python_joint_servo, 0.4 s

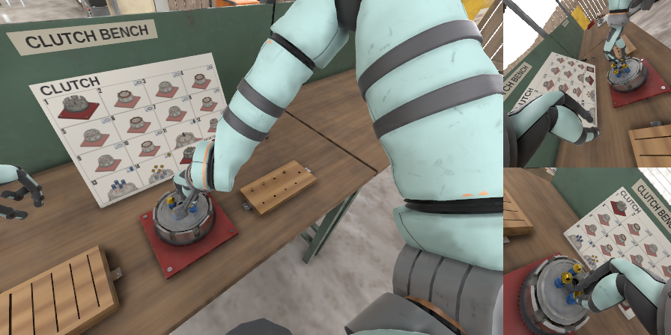R joints 131 42 -134 126 51 -43 134, 442 -78 127, 0 1 -100, 96 29 1, 4, tips 10 28 104, 21 42 105, 4 48 107. L joints 64 70 -41 113 111 -78 26, 477 176 222, 0 -1 -100, -61 79 -1, 5, tips 13 -27 105, 13 -52 106, 6 -37 62. Torso joints 271. Base. Head -29 41. Camera 117 -41 550, 60 -37 -71, -48 -87 5
right.servo_j([2.281, 0.727, -2.347, 2.196, 0.886, -0.745, 2.343])
right.gripper.move(0.004)
right.move_thumb(0.010, 0.028, 0.104)
right.move_index(0.021, 0.042, 0.105)
right.move_middle(0.004, 0.048, 0.107)
left.servo_j([1.117, 1.216, -0.723, 1.976, 1.940, -1.368, 0.455])
left.gripper.move(0.005)
left.move_thumb(0.013, -0.027, 0.105)
left.move_index(0.013, -0.052, 0.106)
left.move_middle(0.006, -0.037, 0.062)
torso.move(0.271)
base.move(0.000, 0.000, 0.000)
head.move(-0.509, 0.708)

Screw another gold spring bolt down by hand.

right.servo_j([2.257, 0.528, -2.189, 2.059, 1.679, -1.270, 2.848])
right.gripper.move(0.000)
right.move_thumb(0.012, 0.034, 0.102)
right.move_index(0.019, 0.040, 0.104)
right.move_middle(0.005, 0.044, 0.105)
left.servo_j([1.113, 1.216, -0.723, 1.975, 1.939, -1.366, 0.452])
left.move_thumb(0.013, -0.028, 0.105)
left.move_middle(0.005, -0.037, 0.062)
